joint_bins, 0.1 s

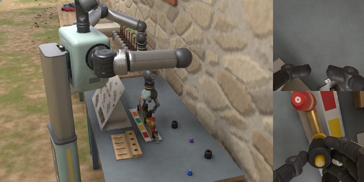R joints 92 20 -113 117 -70 -9 29, 392 -68 116, 0 -1 -100, -92 40 -1, 31, tips 0 -23 145, 23 18 145, 0 26 148, -23 18 145. L joints 112 47 -128 93 -67 13 -97, 559 346 198, 1 0 -100, 63 -77 1, 20, tips 0 20 129, 23 -102 129, 0 -18 130, -23 -102 129. Torso joints 855. Base. Camera -346 -1374 1006, 40 80 -45, 89 -45 0

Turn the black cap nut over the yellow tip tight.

127 129 128 128 128 127 169 33 128 128 128 128 128 128 128 128 128 128 128 128 128 128 128 128 128 128 128 41 128 128 128 128 128 128 128 128 128 128 128 128 129 128 128 128
